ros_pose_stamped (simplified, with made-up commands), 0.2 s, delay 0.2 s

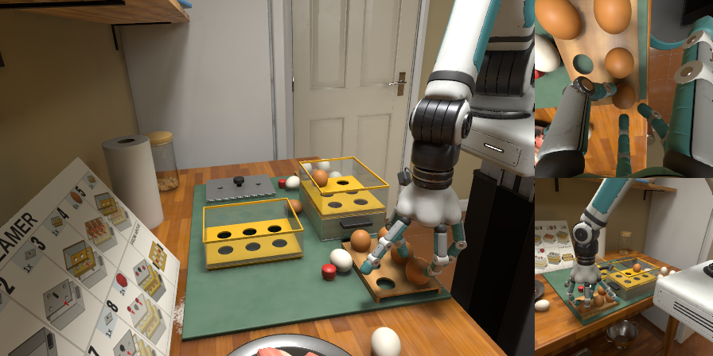R 408 281 72, 0 0 -100, -50 87 0, 47, tips 0 -31 146, 111 -37 131, 18 25 147, -18 25 147, -113 -36 129. Base. Camera 751 756 459, -14 -91 -38, -99 16 -4
pose: {position: {x: 0.4077, y: 0.2812, z: 0.0722}, orientation: {x: 0.257, y: -0.966, z: -0.001, w: 0.002}}
gripper: {position: 0.0465}
thumb: {thumb_x: 0.0000, thumb_y: -0.0315, thumb_z: 0.1464}
index: {index_x: 0.1112, index_y: -0.0365, index_z: 0.1306}
middle: {middle_x: 0.0181, middle_y: 0.0252, middle_z: 0.1472}
ring: {ring_x: -0.0183, ring_y: 0.0255, ring_z: 0.1467}
little: {little_x: -0.1125, little_y: -0.0364, little_z: 0.1294}
base: {forward: 0.0000, left: 0.0000, turn_left: 0.000}

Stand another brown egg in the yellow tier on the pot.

pose: {position: {x: 0.4077, y: 0.2815, z: 0.0570}, orientation: {x: 0.257, y: -0.966, z: -0.002, w: 0.001}}
gripper: {position: 0.0464}
thumb: {thumb_x: 0.0000, thumb_y: -0.0312, thumb_z: 0.1471}
index: {index_x: 0.1133, index_y: -0.0373, index_z: 0.1284}
middle: {middle_x: 0.0181, middle_y: 0.0253, middle_z: 0.1471}
ring: {ring_x: -0.0188, ring_y: 0.0250, ring_z: 0.1467}
little: {little_x: -0.1133, little_y: -0.0365, little_z: 0.1285}
base: {forward: -0.0002, left: -0.0003, turn_left: 0.000}
